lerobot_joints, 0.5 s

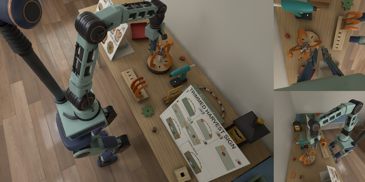R joints -21 21 -8 88 3 71 83, 514 134 225, 1 0 -100, -94 -35 -1, 18. Torso joints 285. Base. Camera 88 -495 1061, 22 43 -87, 89 -45 0
{"j1.pos": -21.5, "j2.pos": 20.6, "j3.pos": -8.0, "j4.pos": 88.3, "j5.pos": 3.1, "j6.pos": 70.9, "j7.pos": 82.6, "grip.pos": 13, "t1.pos": 285.1, "forward.pos": 0.0, "left.pos": 0.0, "turn_left.pos": 0.0}

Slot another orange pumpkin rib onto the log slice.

{"j1.pos": -18.0, "j2.pos": 12.5, "j3.pos": -5.6, "j4.pos": 99.5, "j5.pos": 1.3, "j6.pos": 67.8, "j7.pos": 60.3, "grip.pos": 13, "t1.pos": 285.1, "forward.pos": -0.1, "left.pos": -0.1, "turn_left.pos": 0.0}
